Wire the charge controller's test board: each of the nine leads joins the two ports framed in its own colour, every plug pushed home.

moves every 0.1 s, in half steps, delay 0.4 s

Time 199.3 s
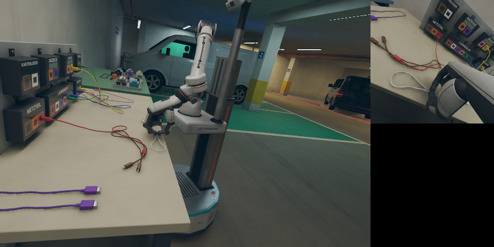C518 R483592453500600501400500490000t526555655i527576656m509564589r485561580l469559572e521464543

Rm500498506r500500503l501499505
Rm500500503r500499504l501500502
hold
R497488503t499496504i499504504r500500502l500500501
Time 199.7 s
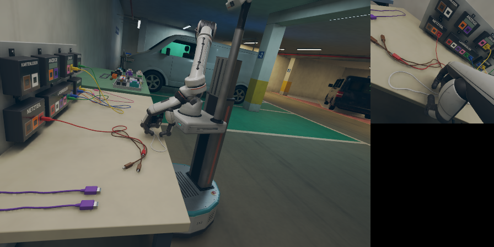C518 R483593454500600500400500490016t524541655i525592656m509563599r486558589l469556579e521464543

R493468507t498493510i498506510
R490452513t495494510i498507510
R491446516t496497506
R491446519t498500502
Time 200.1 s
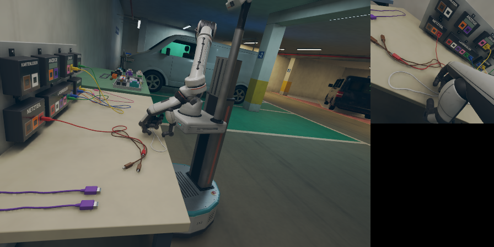C518 R483593454500600500400500490026t523533655i524600656m509562605r486557593l470555584e521464544

R489446517t500500501
R492458514t501499500
Rt502498500
Rt502499500
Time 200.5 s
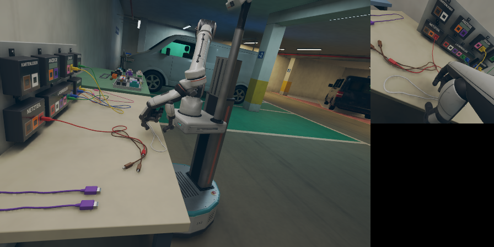C518 R481583456500600500401500490036t519527665i521607667m509562606r486557593l469555585e521461552

R500500500
hold
hold
hold
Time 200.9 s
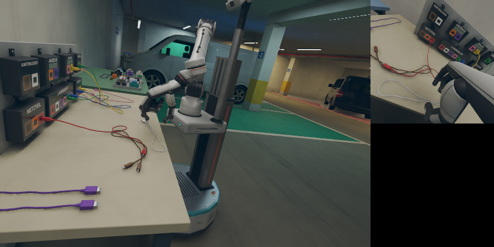C518 R480576459500600500401500490037t520526666i521607667m509562606r486557593l469555585e521460557

R499490504493482504500t502505491i502494490
R497484509489462509500t503511489i503489490
R495480514485452510500t502511491i502489492
R489482514482450510500t501509496i501490498
R484484517483450509500
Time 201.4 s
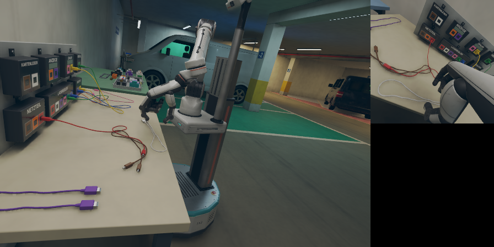C518 R480576458500600500401500488037t521526666i521607667m509562606r486557593l469555585e522460559

R481486520486454509500i501494500
R479488522486458509500t501503500i501494500
R477490525486462506500
R474494528489466500500t500502500
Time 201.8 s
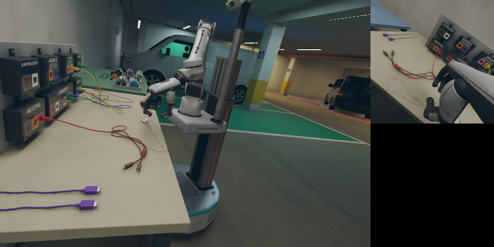C518 R478572460495599487412489454017t524539655i524594657m509562605r486557593l469555585e524458576

R473494526490472499500t500503500
R474488519489480500500t500503500
R479490519493484499500t500501500
R482496519497486497500t500501499i500497498m500500499r500500499l501500499
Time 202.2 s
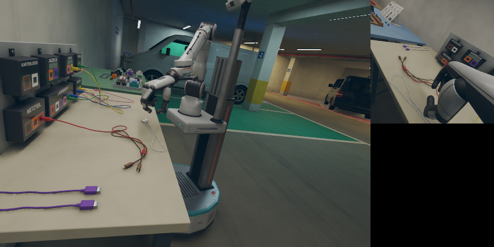C518 R474570463495597477429481433011t524542655i525588657m509562605r486557593l469555585e527459585

R481498520499484499500t500502500i500499500m500501500r500500501l501500500
R475496523497478500500t500502499i500497499m500500499r500500499l501500499
R467496529499470501500t500501500i500501500m500500501r500500501l500500501
R463496534499466501500t500501500m500500501
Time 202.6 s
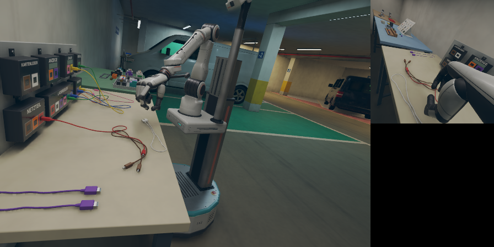C518 R469569467501595470443476422008t524545655i525587657m509562605r486557593l469555585e531459586

R463496537501464499500
R462496538504460498500l501500500
R457498540507458498500
R455500542507456498500
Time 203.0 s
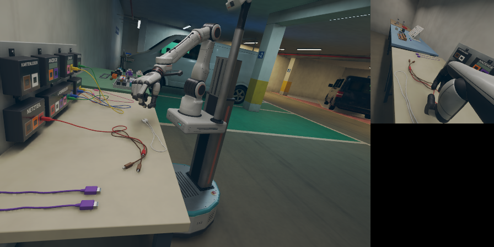C518 R463568473506595469459474412006t525547654i525586656m509561605r486557593l470555585e530459581

R453498547508450497500
R453498550510446498500
R451500552511442500500
R448500555516440501500
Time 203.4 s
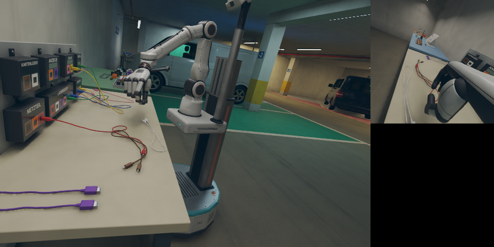C518 R456567480514595474484476404006t524547654i525587656m509562605r486557594l470555585e521458574

R445500561517440502500
R443502570520442502500
R439502577521448504500
R432504587520462502500
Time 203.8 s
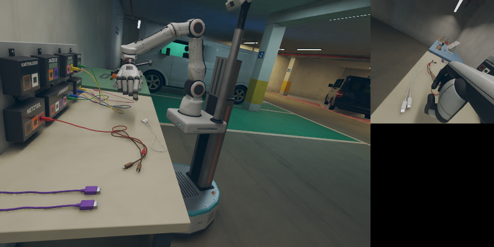C518 R446567492522597487523482405006t524547654i525587656m509562606r486557594l470555585e502461566

R429504596516482501500
R430506601510506501500
R431506603504524501500
R432510604501530501500
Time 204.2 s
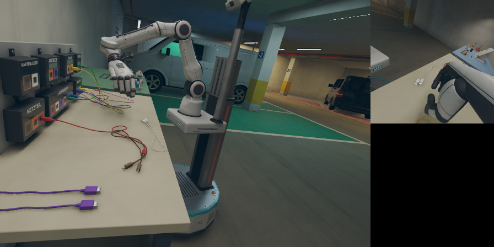C518 R432567511520597511565496424006t524547654i525587656m509562606r486557594l470555585e482470560

R435512604502528504500
R435514604502526504500
R435518604502526504500
R438528601502524504500
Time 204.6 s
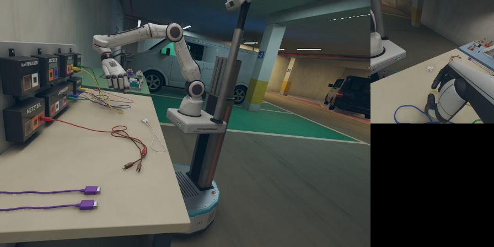C518 R416569534522596515559499419006t524547654i525587656m509562606r486557594l470555585e473474567

R446532589502522504500
R460534564501514501500
R476532535501508501500
R488520513501504501500
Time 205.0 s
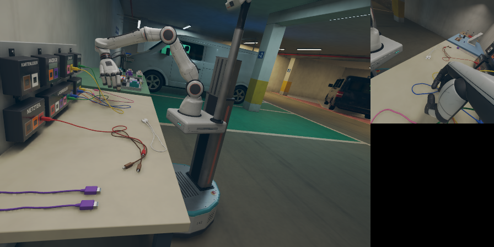C518 R402573558524597510541500409006t524547654i525587656m509562606r486557594l470555585e465480578

R494508503
hold
hold
hold
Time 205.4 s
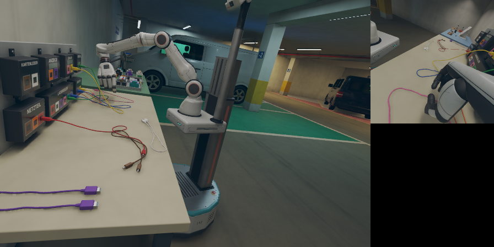C518 R395580570525596508532499405006t524547654i525587656m509562606r486557594l470555585e460485583

hold
hold
hold
hold
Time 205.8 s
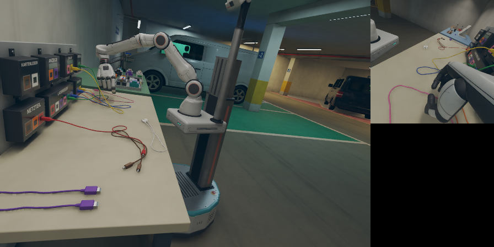C518 R394581571525597508532500405006t524547654i525587656m509562606r486557594l470555585e460486583

R503498497
hold
hold
R503498500
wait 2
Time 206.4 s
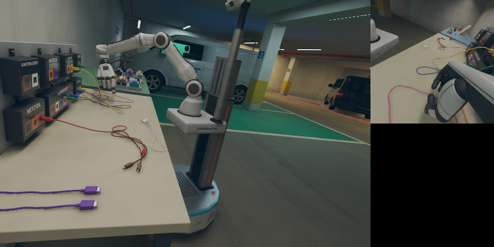C518 R394581570524597508532500405006t524547654i525587656m509562606r486557594l470555585e460486583

R513510498
R525526496
R532536498
R532536498
R524536498
R510536498
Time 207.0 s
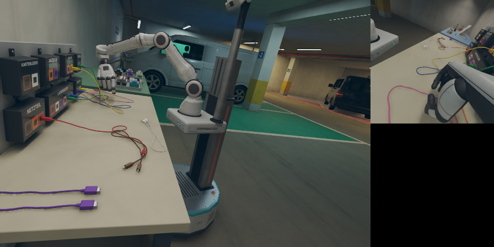C518 R396583570525597508532500405006t524547654i525587656m509562606r486557594l470555585e461485583

R503530500
R503520500
R503508500
R503508500t500502501i500497501
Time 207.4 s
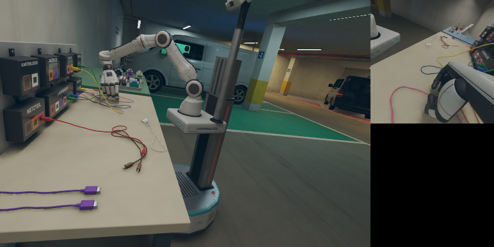C518 R401592569525597508532500405006t524547654i525587656m509562606r486557594l470555585e461484583

Rt500503501
Ri500497501
Rt499502501i500497501
Rt499502501i500497501
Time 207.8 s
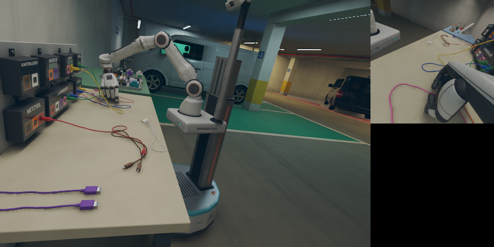C518 R401595569524597508532500405005t525547653i526587655m509562606r486557594l470555585e460485583

Ri500497501
Rt499502501i500497501
Rt499502501i500497501
Rt499502501i500497501
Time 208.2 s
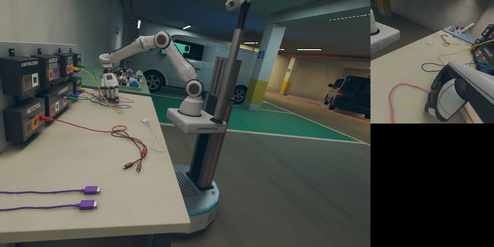C518 R401595569524597508532500405000t525550653i526582655m509562605r486557594l470555585e460485583

Rt499502501i500497501
Rt499502501i500497501
Rt499502501i500497501
Rt499502501i500496501
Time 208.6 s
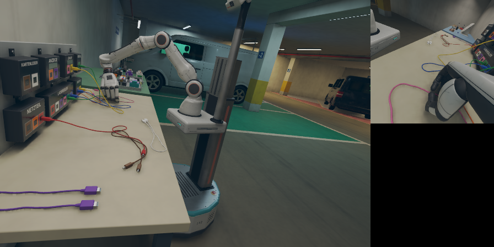C518 R401595569524597508532500405000t525553653i526579656m509562605r486557594l470555585e460485583

Rt499502501
Rt499503501i500496500
hold
Rt500499500i500500501
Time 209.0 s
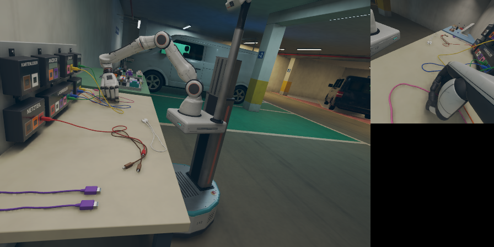C518 R401595569524597508532500405000t525555653i527576656m509562605r486557594l470555585e460485583

Rt500502499i501497498m500500499r500500498l500500498
Rt500504498i501494497m500500495r500500496l500500496
Rt500506498i501493497r500500496l501500496
R503504500m500500495r500500496l501501496
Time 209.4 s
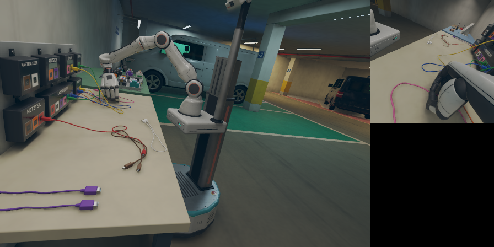C518 R401595569524597508532500405000t525556654i527574657m509562605r486557594l470555585e460485583

R503494500m500500495r500500496l501501496
R501482501r500501496
R501474501m500500496r500501496l501501497
R503476500t500504498i501496497m500500496r500501496l500501497
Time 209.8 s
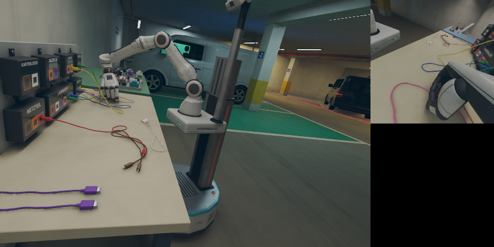C518 R401595569524597508532500405000t525556653i527574656m509562600r486557590l470556581e460485583

R503488500t500503499i501497498m500500496r500501496l500501497
Rm500501497
Rr499502498l500501499
hold
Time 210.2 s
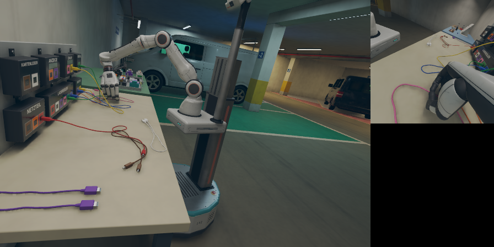C518 R401591569524597508532500405000t525556654i527573657m509562596r486558585l470557577e461484583

R510496504500498500500r499501500
R532488513500494500500
R553480522500490500500
R563478526500490500500
R563482526500488500500
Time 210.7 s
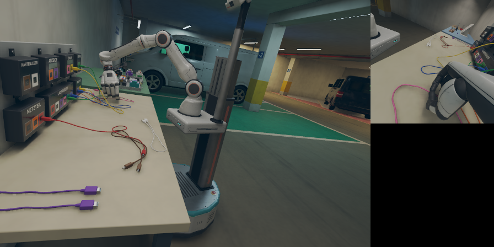C518 R401590569524597508532500405000t525556654i527574657m509563592r486559582l469559574e462483583

R568486536501480499500t500504498i501495497m500501499r500501499l501500499
R569490543500474497500t500505498m500501498r500501498l500500499
R571494547500472497500t500506498i501494497l500501498
R568494550501470499500t500507497i501493496m500500498r500501498
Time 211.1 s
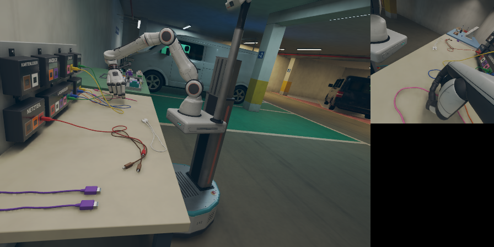C518 R412587574523597510538500408000t525556654i527574657m509563592r485559582l469559574e471476583

R558496560501470499500
R549498568501472496500i501492496
R546500571501472496500
R540500574501472499500
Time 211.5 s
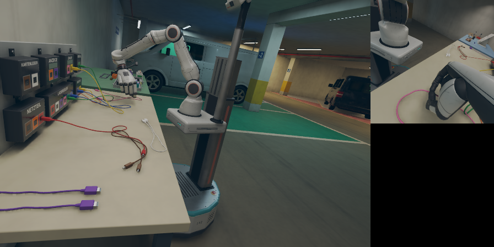C518 R427585584520597514556500417000t525556654i527574657m509564590r486560580l469559573e479470583

R525504576501472499500t500507496
R511508579503470497500
R505510579504470498500
R502512579503472500500
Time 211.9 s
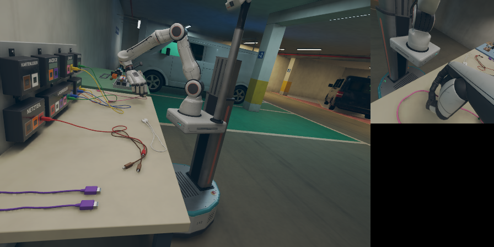C518 R438585599517597518572500431000t525556655i527574657m509564589r486561580l469560572e484468586

R495518572503478500500
R489524564503482500500
R486524561503482500500
R485522551501484501500
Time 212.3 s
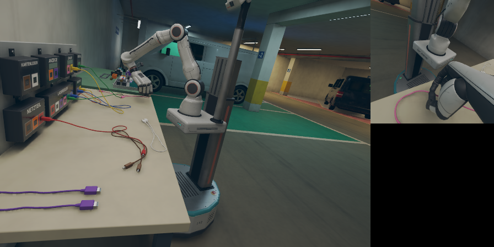C518 R440587616513597521585500448000t525556654i527574657m509564589r486561580l469560572e482470589

R488514519501490501500
R493504493t500507497i501493496
Rt500499498i500502497m500500503r500499502l501498503
Rt499488500i498514499m500499506r500498506l502496506
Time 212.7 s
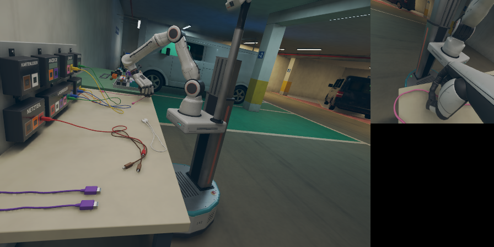C518 R438591629511597523591499459000t525556654i527574657m509564589r486561580l469560572e478473593

Rt499482501i497520500m500499514r500498508l501497510
Rt499484501i497518501m499499512r500498506l501498508
Ri499509500r500499503
Rm500500503r500500503l500500503
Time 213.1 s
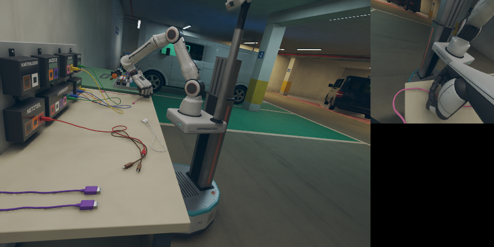C518 R436593631510597524593500463000t525556653i527575656m509564591r486560581l469558574e477474593

Rm500500502r500500503l500500502
Rr500500503
Rr500500503
R500492494t500497500i499503500r500500503l501500500
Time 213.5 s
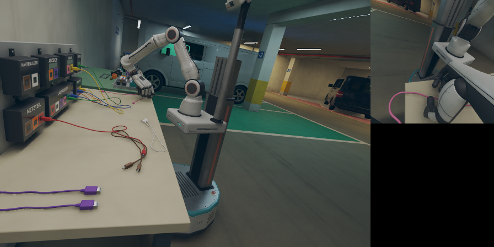C518 R436593631509597524593500463018t524539654i524595656m509562604r486558589l470555583e477474593

R495474487t499493502i498507502
R491456480i499507502
R491448478
R492446479
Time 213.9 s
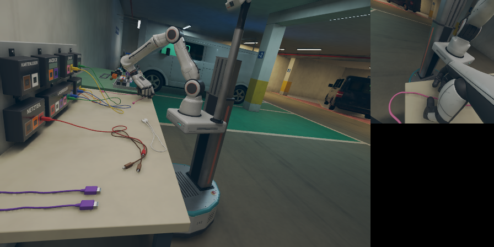C518 R436593631509597524593500463019t524538654i524595656m509562605r486558592l469555585e477474593

R492446479
R492454482
R497474489
hold
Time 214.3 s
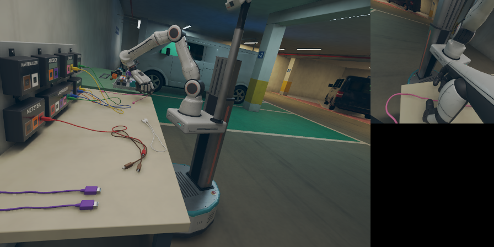C518 R434582626509597524593500463030t523531656i523602658m509562605r486558594l470555585e480471589

hold
R501500501
hold
hold
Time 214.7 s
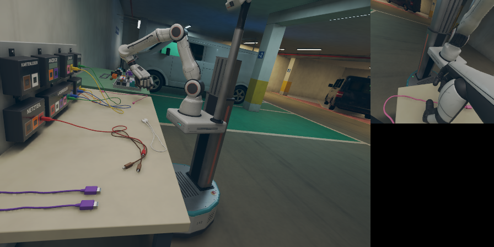C518 R432576624509597524593500463030t523531656i523602658m509562605r486558594l470555585e482470588

R503494500502518510500t501506498i500499498
R501488501503536520500t502510498i501493498
R499486501504546525500i501488499
R493488496504552528500t501505500i502489500
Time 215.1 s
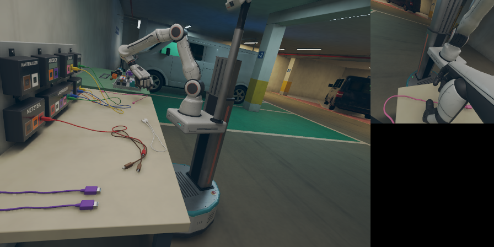C518 R432576624509597524593500463030t523531656i523602658m509562605r486558594l470555585e482470588

R487488496502556527500i501495500
R483488495501556525500i501497499
R480492495499556524500i500498500
R477492495498558523500t500502500
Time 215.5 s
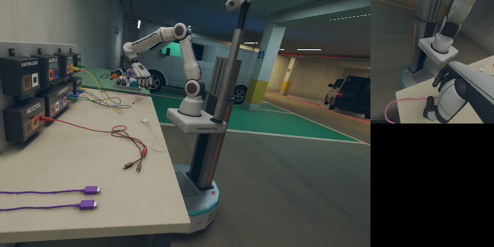C518 R431574624501597526574517435015t525541654i524592657m509562605r486558594l470555585e490466589

R476492497496558521500t500500499i500499499
R474494495495558520500t500503498i500496498m500500498r500500498l500500498
R472494495494558519500t500500499i500499500m500500501r500499500l501500500
R472494495492558517500t500503500i500497500m500500499r500500499l500500499
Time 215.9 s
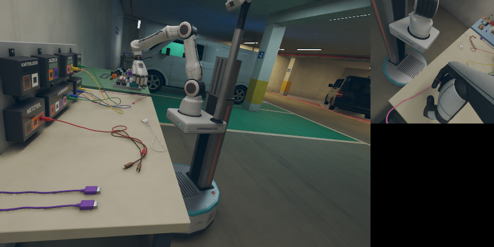C518 R426572623496596527535527410013t525541655i525590657m509562605r486558594l470555585e497464589

R470494497491558516500t500505499i500496498m500500496r500500496l501501497
R469496495488558513500t500501501i500501500m500500501r500500501l500500501
R469496495486558512500
R469496495486558512500m500500503
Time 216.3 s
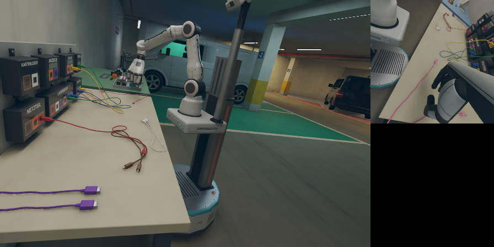C518 R420571622496596526494526404010t525543653i525588656m509562605r486557593l470555584e501462588

R467496497485558513500m500500501
R466498495483558512500
R466498495482558510500
R465498497480558509500
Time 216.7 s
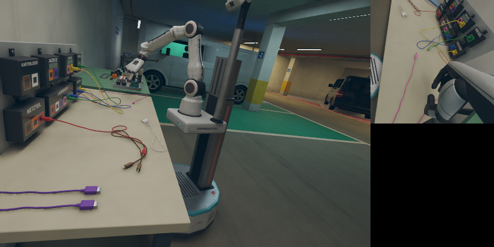C518 R412570621498598517445513418009t525544654i525589656m509562605r486557594l470555585e506461587

R465500497479556511500
R466500495478556509500
R466500495478556509500
R463500495476556508500
